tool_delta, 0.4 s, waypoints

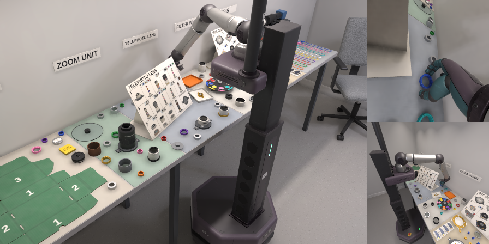R -103 1039 1846, 0 100 0, -89 0 -45, 54, tips 15 12 124, 23 82 125, 6 82 125, -10 40 66, -21 39 60. Base. Camera 1056, 2 57 82, 100 -3 0

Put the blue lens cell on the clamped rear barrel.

R500500500500500500475t500513500i500487500m500487500r500500500l500499500
